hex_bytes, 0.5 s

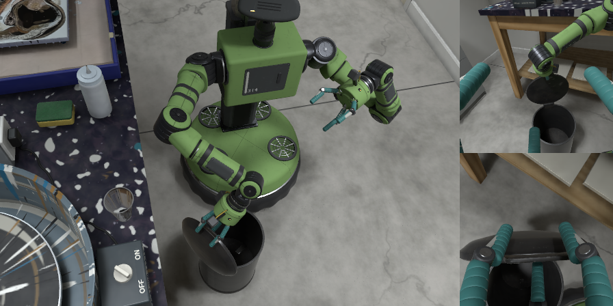R 2 1218 489, -51 79 -33, -86 -45 25, 57. L 318 925 724, -75 18 -63, -65 -36 67, 102. Camera 1825, 5 84 54, 100 -6 0

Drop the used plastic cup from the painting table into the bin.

8428228438057FF7EC70B800800800800800800000
